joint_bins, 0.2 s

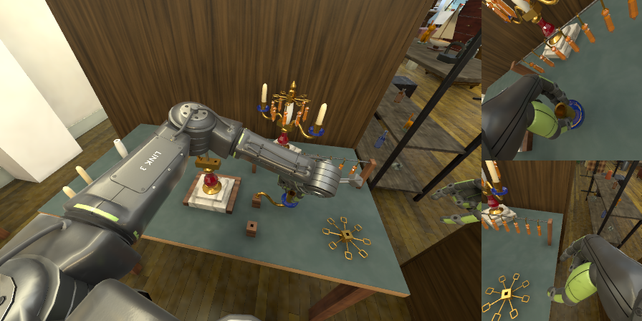R joints 60 72 -51 101 90 -55 34, 519 -303 201, 0 50 -87, 100 0 0, 34, tips 15 13 124, 16 80 126, 6 43 74, -10 40 66, -21 39 59. L joints 93 11 -107 95 58 -92 115, 505 30 87, -2 7 -100, -88 -47 -1, 21, tips 16 -29 124, 24 -64 125, 7 -65 125, -10 -40 63, -21 -39 57. Torso joints 348. Base. Head 24 42. Camera 99 31 573, 68 30 -67, 41 -91 0

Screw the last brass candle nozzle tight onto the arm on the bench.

128 128 128 128 128 128 128 90 128 128 128 128 128 128 128 128 128 128 128 128 128 128 128 133 155 124 152 112 181 61 15 128 127 128 128 128 128 128 128 128 128 128 127 128 128 127 128 128 128 128 128 128
